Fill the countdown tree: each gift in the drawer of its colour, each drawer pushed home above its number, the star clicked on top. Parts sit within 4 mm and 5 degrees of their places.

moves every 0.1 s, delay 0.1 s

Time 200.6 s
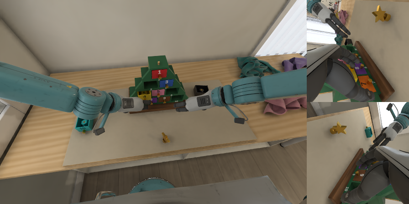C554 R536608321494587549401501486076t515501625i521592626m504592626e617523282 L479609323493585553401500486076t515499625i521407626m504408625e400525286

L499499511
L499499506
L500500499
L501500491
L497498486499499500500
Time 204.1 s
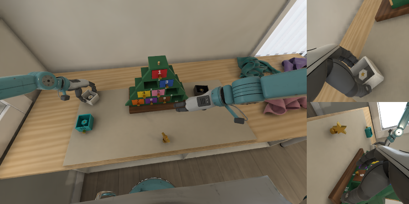C554 R536608322494587549401501486076t515501625i521592626m504592626e617524282 L412627351499600500452500412052t516485624i521419625m504418625e382544271

L504487497500497500500t500484498i500511499m501507499
L507487494500495500500t500489498i500508499m500506499
L509489491500493500500t500492499i500506499m500505499e497485498
L512492490499492500500t500493500i500504500m500504500e496490495
L514495488499491500500t500491500i500505500e495498494
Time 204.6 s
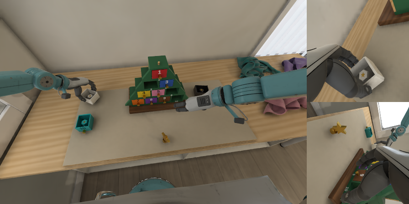C554 R536608322494587549401501486076t515501625i521592626m504592626e617524282 L414622349499600500459500409053t516487624i521419625m504419625e381537270

L518496487500489500500t500486499i500507500m500505500e496500495
L520497485500487500500t501482498i500510499m500507499
L521498484500485500500
L522499482500483500500
L525500480500480500500t500485498
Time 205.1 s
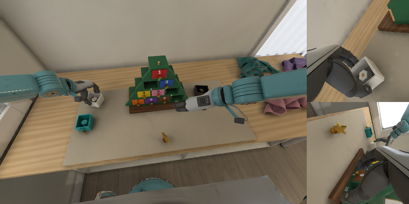C554 R536608321494587549401501486076t515501625i521592626m504592626e617524282 L424620342499600499479499402053t515487625i521419625m504419626e378538267

L528500478500478500500t500486498i500508499m500506498
L531501476500476499500t500487498
L532502475500476500500m500505499e518511520
L531503475500478500500t501486498e525511524
L529505477500480500500
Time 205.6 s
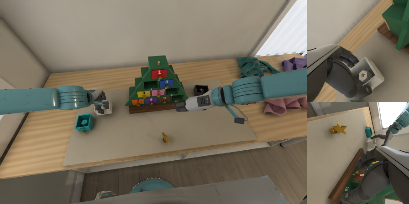C554 R536608321494587549401501486076t515501625i521592626m504592626e617524282 L439620329500600500519500402053t515488624i521420625m504419625e384544273

L524509480499483500500
L518512485499487500500
L510513492500493500500
L504513496500497501500
L501509499
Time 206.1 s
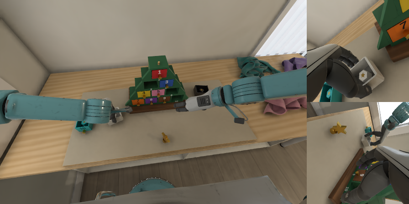C554 R536608321494587549401501486076t515501625i521592626m504592626e617524282 L451625320500600500545500411053t515487624i521419625m504419625e395553281

L500503500
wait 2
L500501500t501490499i499505499m500504499
Lt500497500i500502500m500501500
Lt500501500i500499500m500499500
Lt500501500m500499500
Lt500502500i500498500m500498500
